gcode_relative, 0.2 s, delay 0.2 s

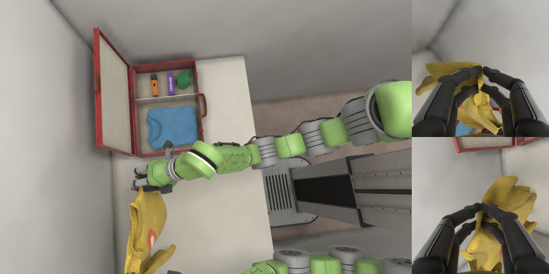R 706 -118 480, 75 10 -65, -66 20 -73, 0, tips 19 -5 147, 18 5 147, -18 6 145, -18 -8 146. L 726 133 571, 84 -5 -53, 43 -53 73, 0, tips 18 9 145, 18 -6 144, -18 -8 144, -18 7 144. Base. Camera 515 -77 1257, -2 -19 -98, -99 12 -1

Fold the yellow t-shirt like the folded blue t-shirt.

T1 G91 G1 X4.1 Y-6.3 Z11.6 A-2.6 B-0.7 C0.9 S0.0
T2 G91 G1 X0.8 Y0.0 Z-8.0 A-5.4 B1.6 C4.6 S0.0
